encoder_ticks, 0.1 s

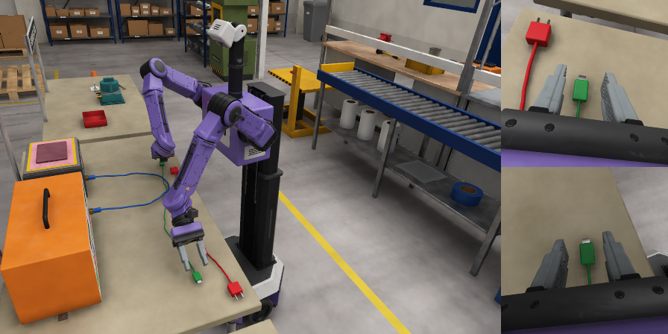R joints 126 2 44 113 -19 -113 41, 334 -168 54, -19 -76 -63, -97 25 0, 46. L joints 135 17 -8 104 68 65 126, 491 537 54, 9 83 -55, 99 -10 0, 46. Torso joints 716. Base. Camera 830 1308 871, -48 -72 -49, -84 53 5
3487,2073,2551,3338,1832,764,2516,46,3586,2241,1956,3232,2818,2784,3487,46,716,0,0,2048

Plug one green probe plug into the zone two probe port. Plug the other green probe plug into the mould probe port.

3441,2067,2530,3316,1803,790,2525,46,3536,2247,1964,3210,2802,2780,3523,46,716,0,0,2048
